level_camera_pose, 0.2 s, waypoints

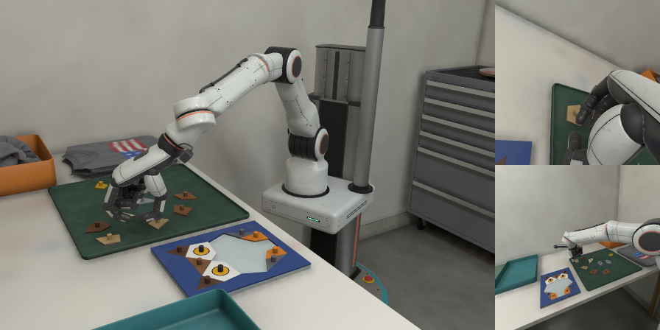R -259 522 1016, -4 100 1, -99 -4 -9, 6, tips 25 47 155, 25 87 157, 9 62 105, -14 57 93, -30 55 84. Base. Camera 575, 0 35 94, 100 -1 0
R435631504496600501401496491006t500500500i500500500m500500500r500500500l500500500 B500500500

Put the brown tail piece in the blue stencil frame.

R412635517495600500400495496006t500500499i500499499r500501499l501500499
